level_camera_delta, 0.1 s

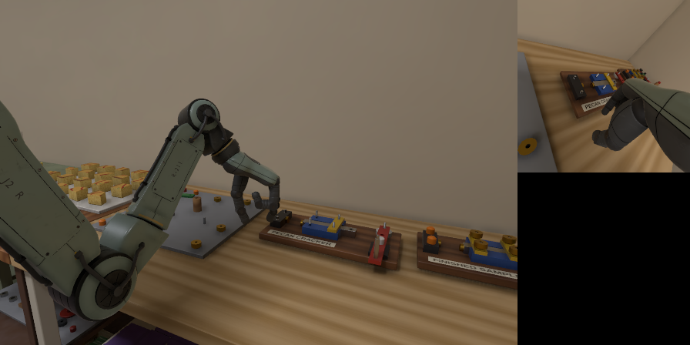R -1 277 685, 1 100 1, 99 -2 16, 23, tips 19 27 148, 19 86 150, 8 52 89, -13 48 80. Base. Camera 362, 0 24 97, 100 0 0

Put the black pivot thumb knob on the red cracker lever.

R444501509500485501501t500500500i500500500m500500500r500500500
